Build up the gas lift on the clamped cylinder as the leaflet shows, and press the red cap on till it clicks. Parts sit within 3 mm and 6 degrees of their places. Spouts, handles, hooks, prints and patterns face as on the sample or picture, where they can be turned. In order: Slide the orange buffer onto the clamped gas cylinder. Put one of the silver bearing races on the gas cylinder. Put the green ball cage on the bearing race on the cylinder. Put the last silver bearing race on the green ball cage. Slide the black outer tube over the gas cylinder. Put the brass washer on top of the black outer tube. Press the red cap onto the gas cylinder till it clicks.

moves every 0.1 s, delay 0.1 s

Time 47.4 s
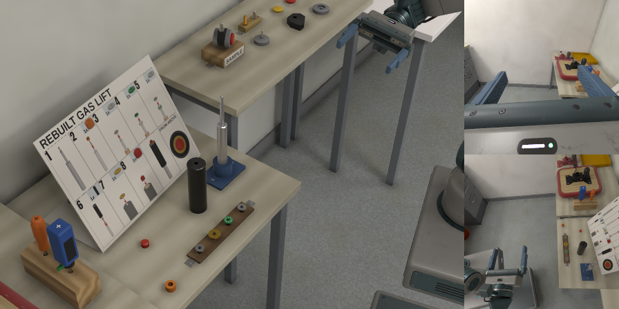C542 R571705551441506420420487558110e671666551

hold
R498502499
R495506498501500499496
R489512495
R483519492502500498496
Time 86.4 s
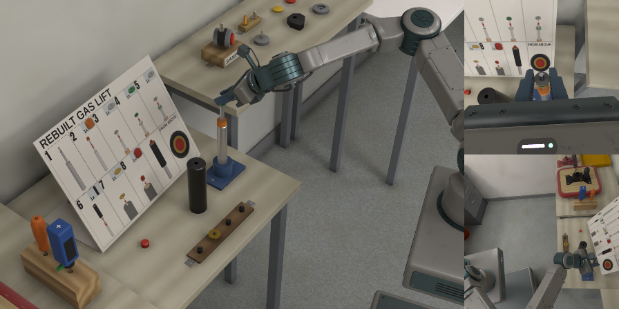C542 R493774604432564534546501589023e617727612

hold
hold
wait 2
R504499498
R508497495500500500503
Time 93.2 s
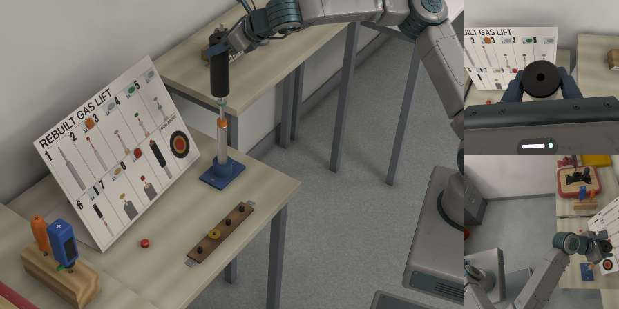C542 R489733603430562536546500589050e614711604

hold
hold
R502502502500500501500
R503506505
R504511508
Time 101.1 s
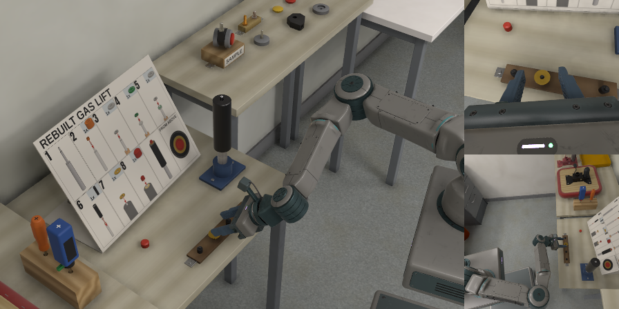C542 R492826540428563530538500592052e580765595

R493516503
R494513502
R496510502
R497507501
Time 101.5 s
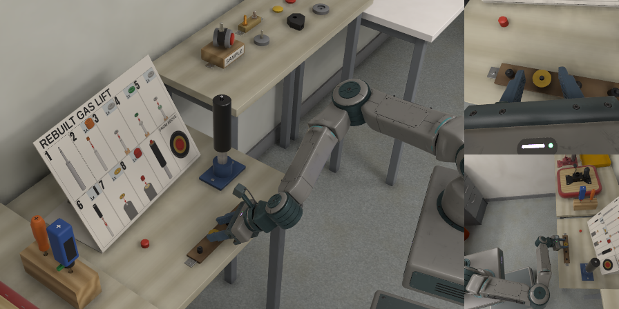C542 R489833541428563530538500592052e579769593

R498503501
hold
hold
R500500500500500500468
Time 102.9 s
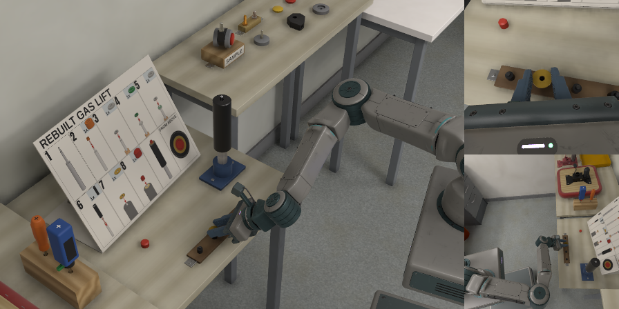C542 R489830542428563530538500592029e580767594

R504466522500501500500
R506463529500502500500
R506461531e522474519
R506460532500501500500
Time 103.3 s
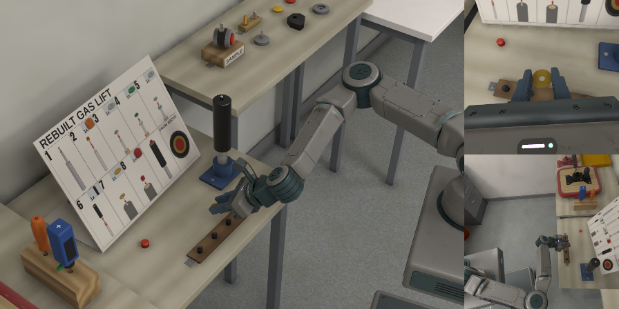C542 R490816551428563531539500592029e586757600

R506460532500502500500
R506460532
R506461531500501499500e525475511
R506460532500502500500e526476510
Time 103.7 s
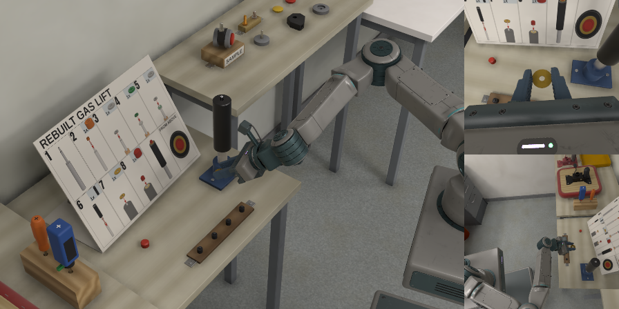C542 R493798565429563532541500591029e597744607

R506460532500502500500e525476508
R506460532e525476506
R506461532501501500500e525478505
R506464534501502500500e525482505
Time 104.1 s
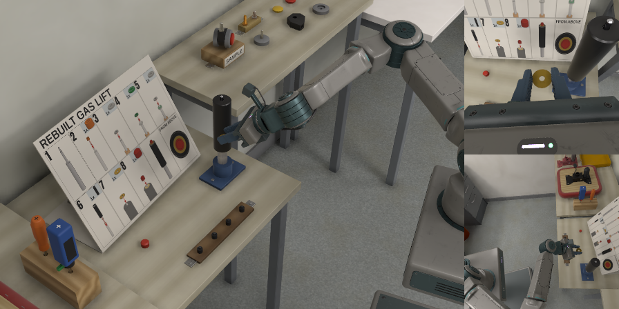C542 R496781579430563533543500590029e608734611

R506468536500502500500
R506478535
R506488531500501500500
R504495523
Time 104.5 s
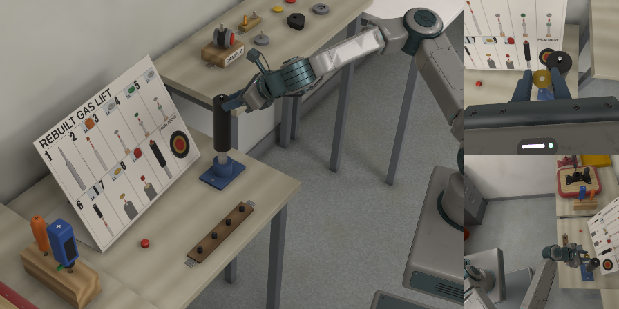C542 R499768594431563535545500589029e618727612

R503498514500501501500
hold
hold
R500500500
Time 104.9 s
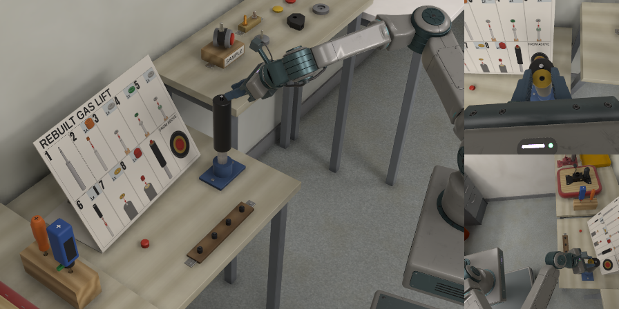C542 R500766601431563536546500589029e623727613

hold
R499500501
R496501502
R493502503
R488502506e491507500
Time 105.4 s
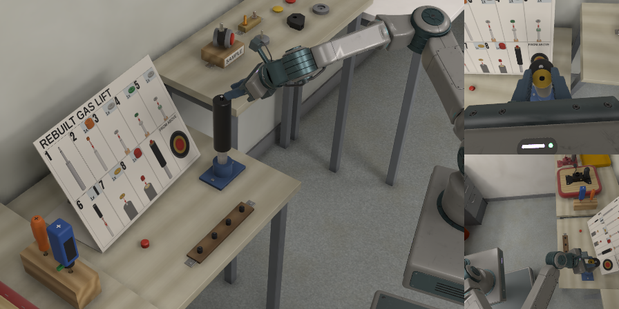C542 R499766601431563536546500589029e622727613

R485503507499500500500
R487505506
R492505504
R497506501
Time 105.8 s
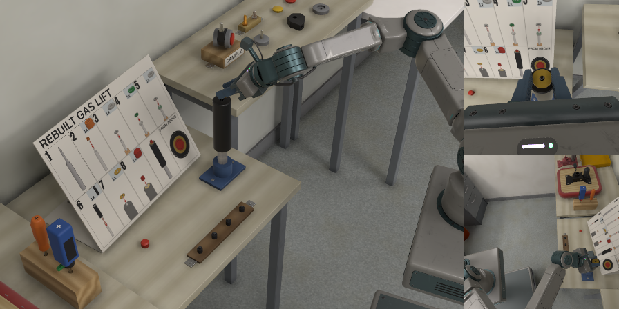C542 R494768604431563535546501589029e618730613

R499508500
R500508500
R500508500
R500504500
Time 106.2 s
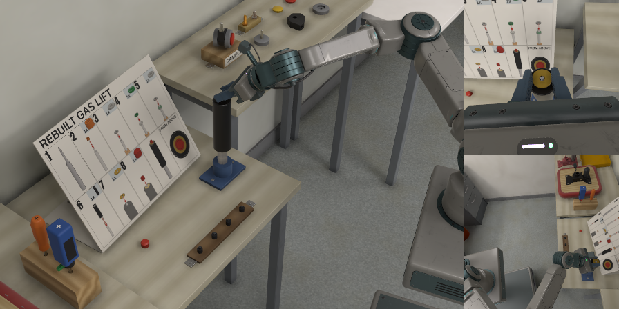C542 R493770604431563535546501589029e617731613

hold
hold
R500501500500500500523
hold
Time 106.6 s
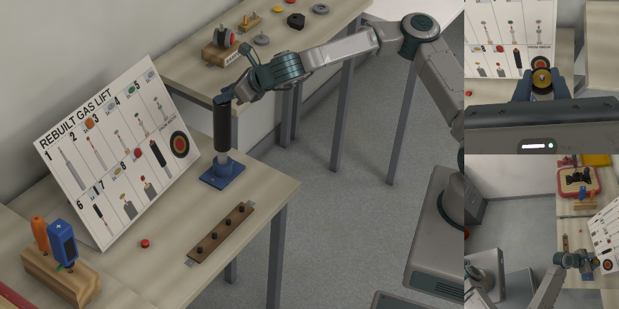C542 R493772604431563535546501589029e617732613

hold
hold
hold
hold
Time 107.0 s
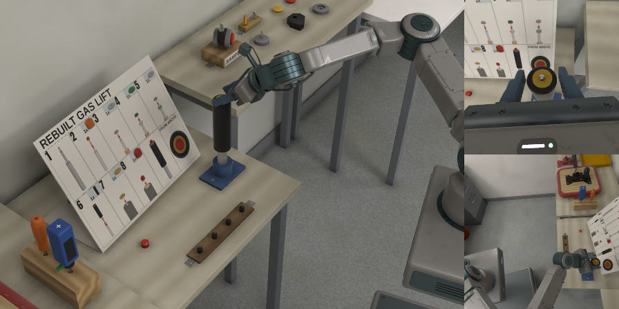C542 R493772604431563535546501589052e617732613

hold
R503495499
R505491495
R504489485
R501490472e491493495
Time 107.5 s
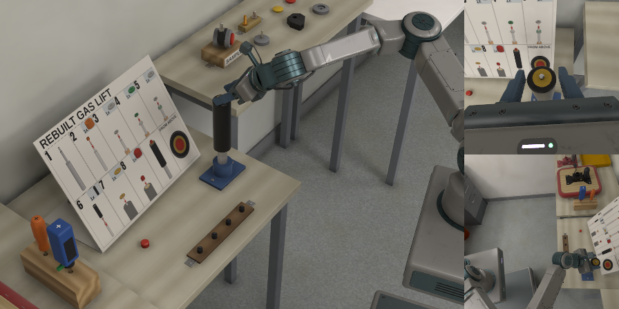C542 R494770603431563535546501589052e618730613

R495498460500501501500e480496492
R490508453501502501497e469501489
R486514451e463503486
R484515451500501500500e460506483
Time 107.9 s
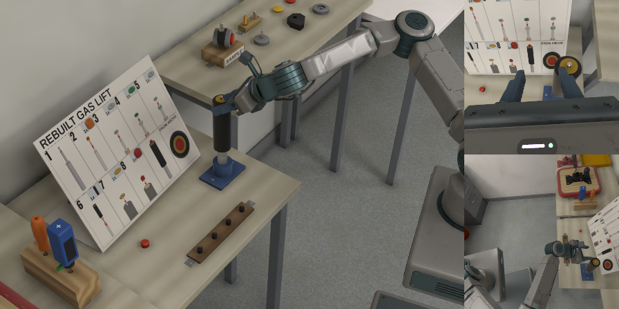C542 R492769588431562536547501588049e610729610

R483518453500501501500
R480523455501501501497
R478526459
R476530463500501500500
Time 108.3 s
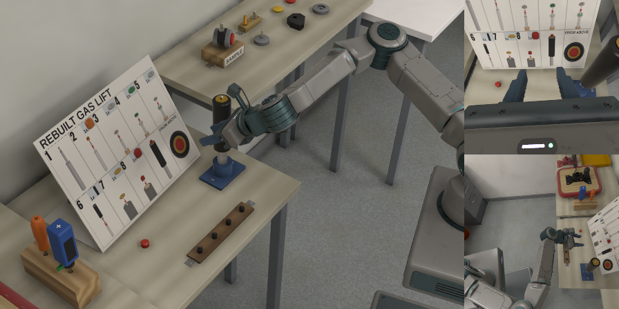C542 R485778567431561538549500587046e592732602

R474533468500502501500e463525475
R473535471e466527474
R473538474e469528473
R472538477501501501497
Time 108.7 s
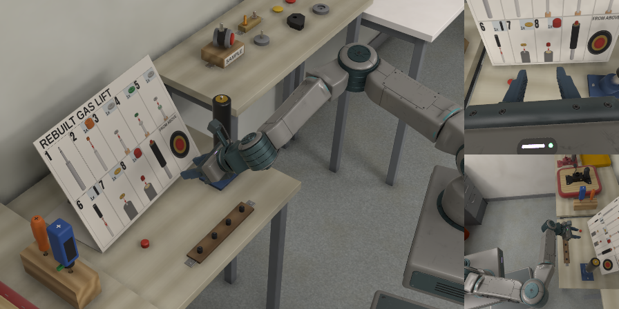C542 R473792552431561540551500586046e576741590

R471540479
R471540479
R472539479500501501500
R472538480
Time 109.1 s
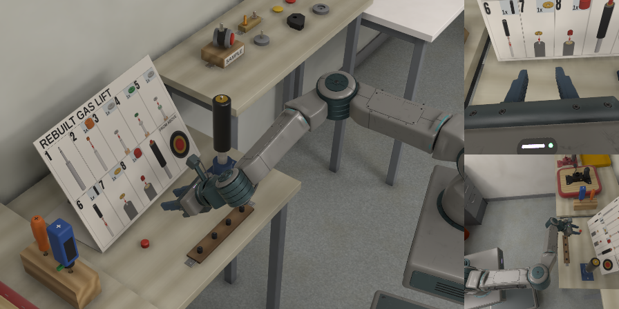C542 R461810543432560541552500586043e564753577

R475535482501501501500
R480528486501501501497
R486519490
R491511494
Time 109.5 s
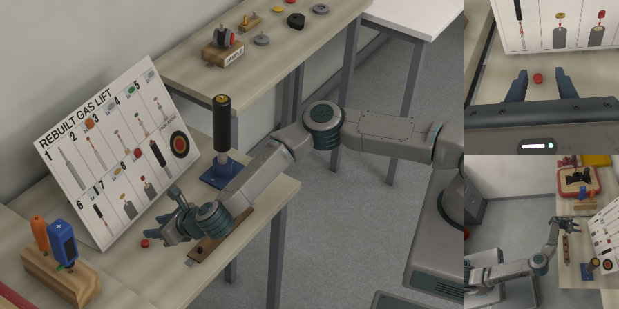C542 R450825535432559544553499584039e556763562

hold
R499501500
hold
hold
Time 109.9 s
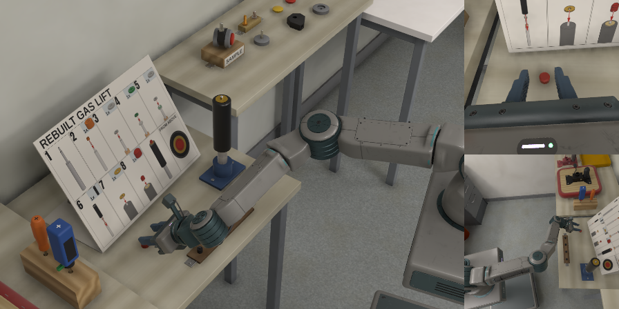C542 R448828533432559544553500585040e555766559

hold
hold
R499503501
R497507503
R495514505
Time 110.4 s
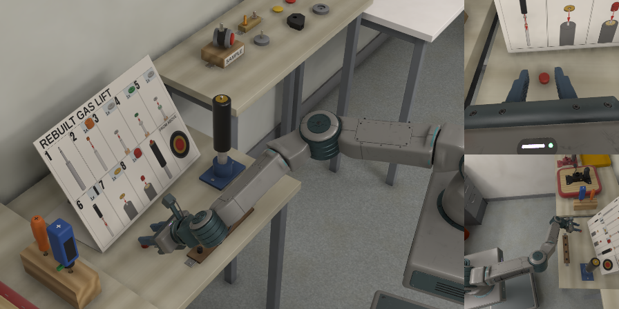C542 R448829534432559544554500584040e555766558

R494518506
R494517505
R494514504
R496511504e500511496
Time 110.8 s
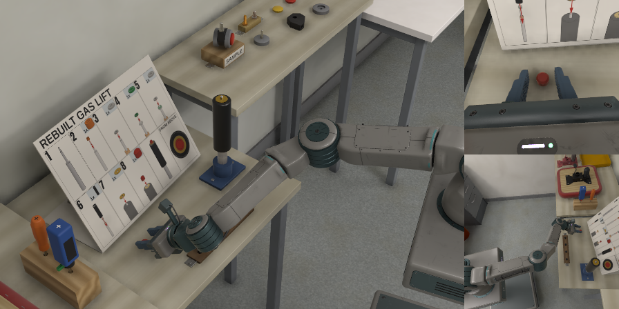C542 R445836536432559544554500584040e555770556

R497508503
R498504501
hold
hold
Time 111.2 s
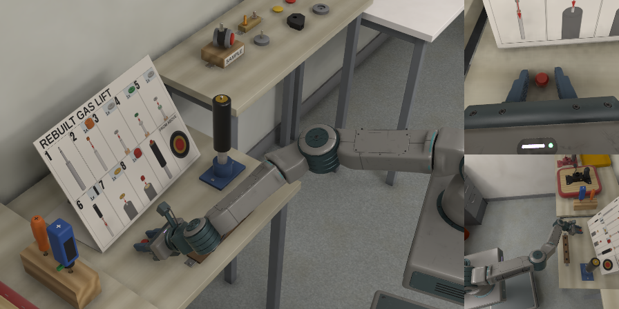C542 R444839537432559544554500584040e555773554

R501500500500500500460
hold
hold
hold
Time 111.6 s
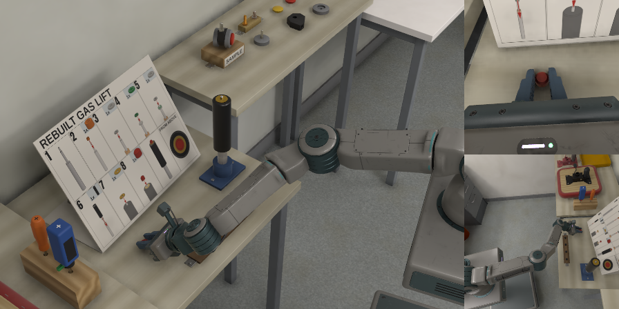C542 R444839537432559544554500584021e555773554

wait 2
R500495500
R500488501
R502480503
R506473507499501500500
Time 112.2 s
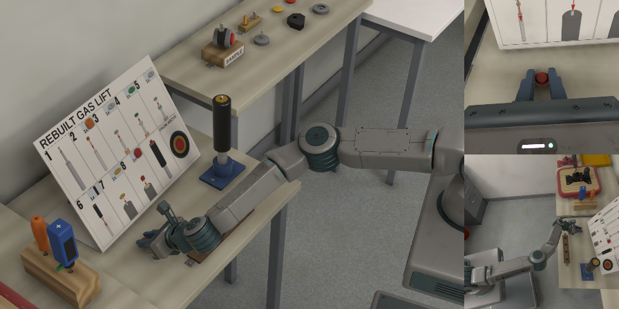C542 R444837537432559544553500584021e555772555

R514468516500502500500
R521466524500503500500
R525465529500504500500
R526464530500504499500
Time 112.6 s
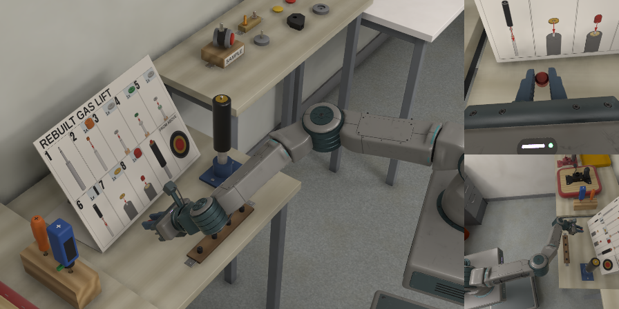C542 R449823543432558545555500583021e558763566

R527464530500504499500e521477535
R527463531500504500500
R527463531500504500500
R527464531500504500500
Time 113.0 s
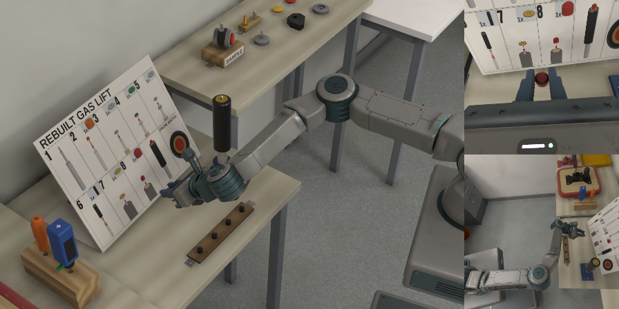C542 R461807556435559549560500580021e567752581

R527463531500504500500
R527463531500505499500e526476523
R526463530500504499500e527477521
R526463530500504500500e528478520
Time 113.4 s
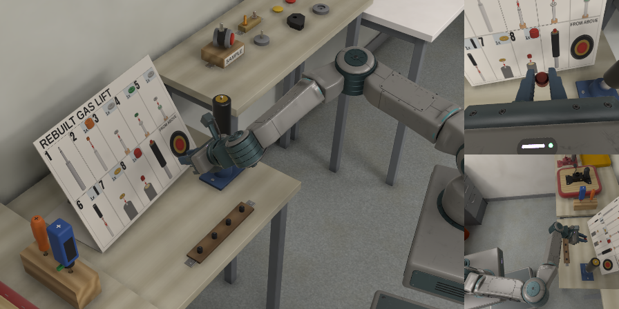C542 R473791570438559552565500576021e578741592

R527462530500504500500e529477518
R527463530500504500500e531477517
R527466531500504500500e532480516
R528470533500504500500e533482515
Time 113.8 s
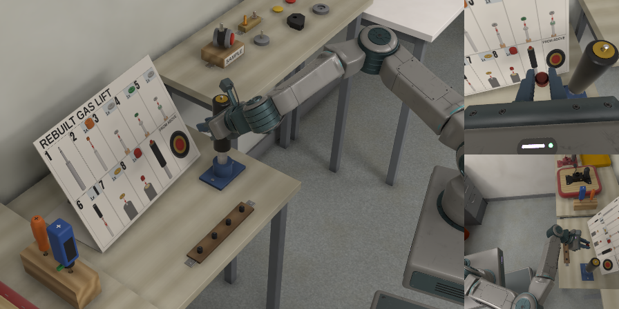C542 R485775582441559556569500573021e591731601

R527479531500504500500e532487514
R524488527500503500500e527492511
R517495519500502500500e519497508
R510499512500502500500
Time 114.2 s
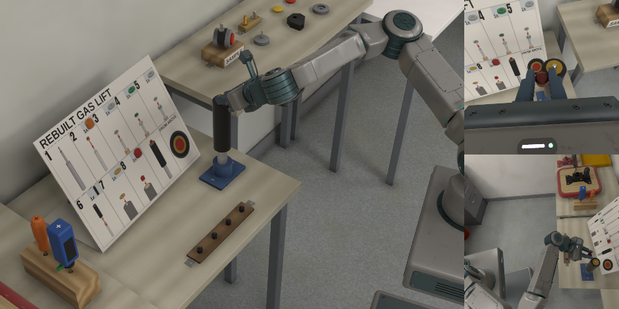C542 R496765596444559558572500569021e605725607

R504500505
R501500501
hold
R500500500
hold
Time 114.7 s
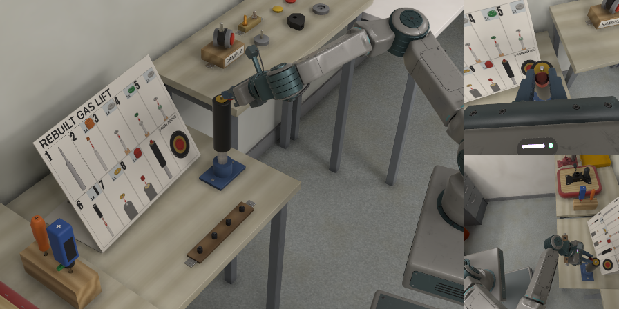C542 R499765599445559559574500568021e608725608

R497501503
R494501507
R490502511
R488503513
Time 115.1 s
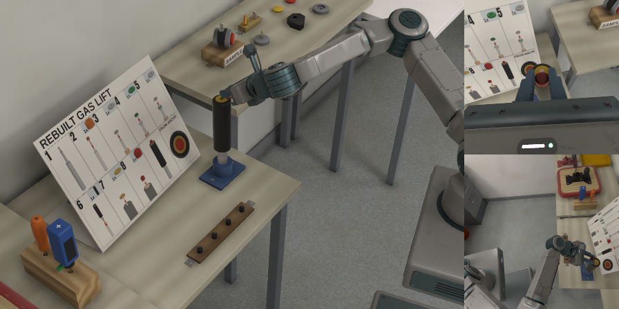C542 R497765601445559559574500568021e607725608

R490504510
R494505506
R498506503
R499507501
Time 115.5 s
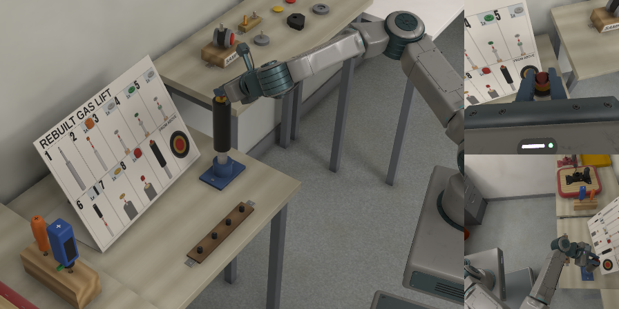C542 R493767604445559559574500568021e605727608

R500508500
R500509499
R500508500
R500508500
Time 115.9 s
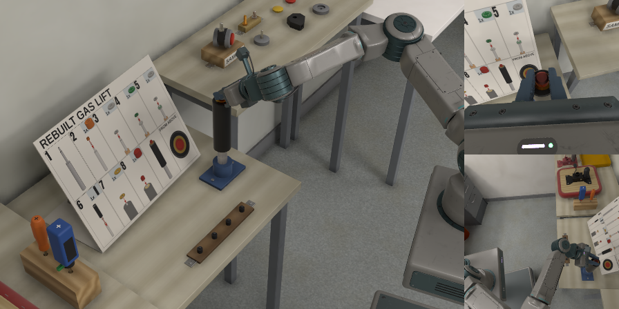C542 R493770605445558560574500568021e605729608

R500510500
R500511500
hold
hold
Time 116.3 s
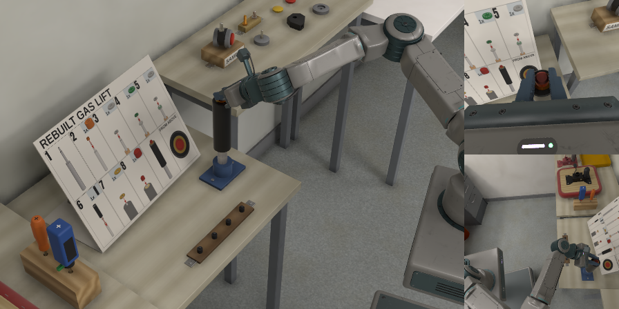C542 R493770605444557560574501568021e605729608

R500504500e500503501
R500499500e500501500
R500497500499500498500
hold
hold
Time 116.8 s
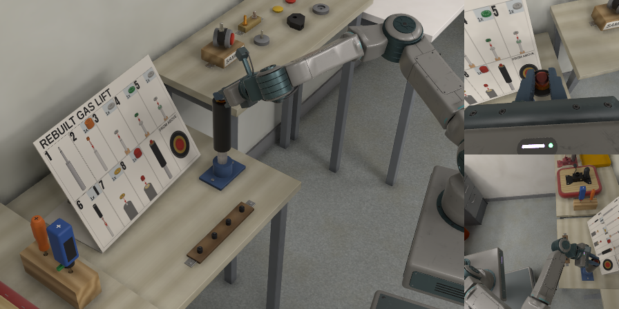C542 R493770605445559559574500568021e605729608

R501497500501500501529
hold
R501497499500500500500
R500501499
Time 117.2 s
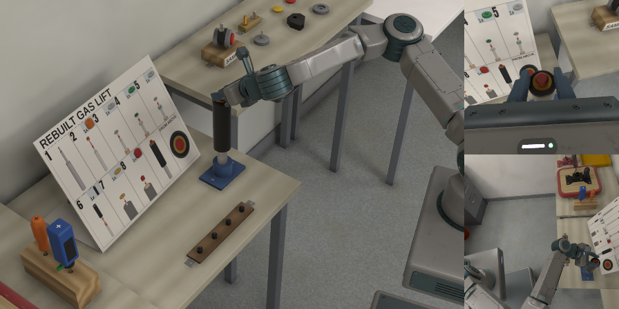C542 R493769605445558560574500568050e605729608

R500501500500500500503
R502498498
R504493496500500500507
R508485491
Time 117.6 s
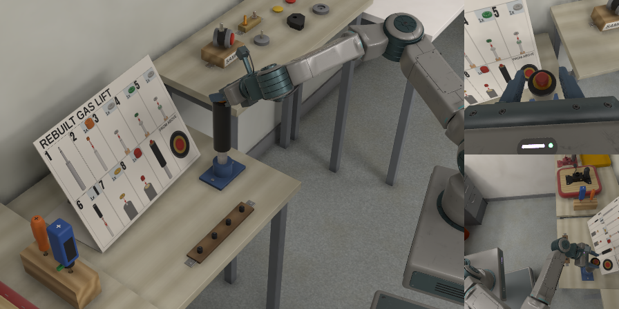C542 R494769604445559559574500568053e605729608

R513476486500500500511
R518468480e509481497
R521466477500500500507e510479496
R519469479e509480496
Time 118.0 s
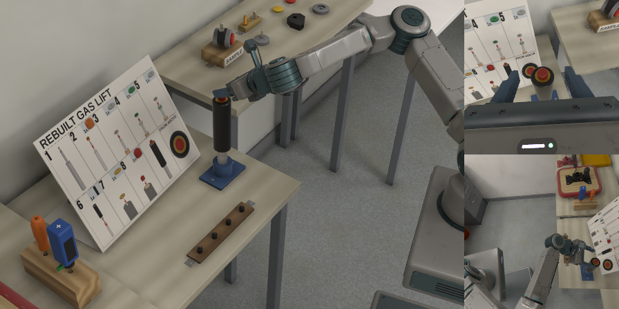C542 R499759598445559560573500568071e608722607

R516473483e507482495
R511482488e505488496
R507489492e503493498
hold
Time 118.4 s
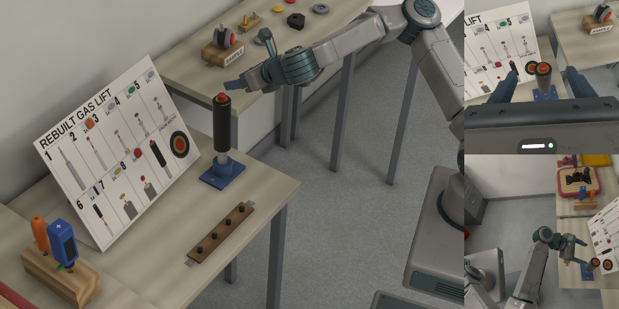C542 R506748591445559559573500568078e612715605

R501499500500500500503
hold
R500500500
hold
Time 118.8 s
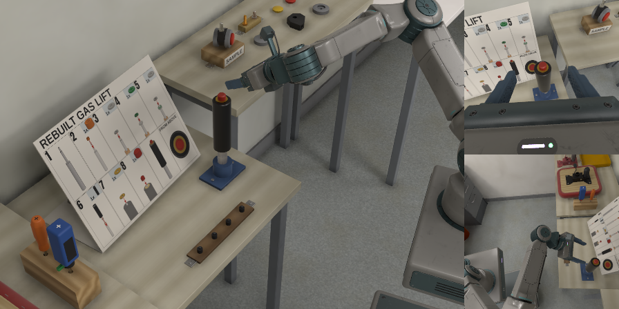C542 R507747590445559559573500568081e612714605

hold
hold
hold
hold
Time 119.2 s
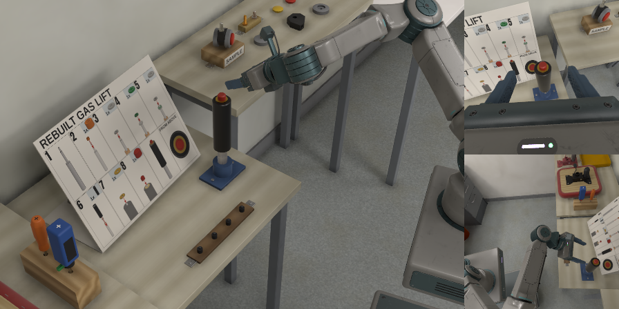C542 R507747590445559559573500568081e612714605

hold
hold
hold
hold
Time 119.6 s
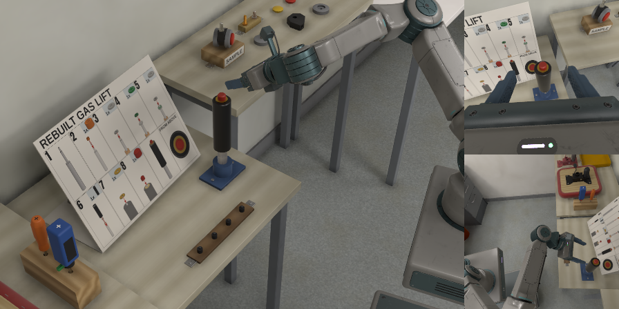C542 R507747590445559559573500568081e612714605

done
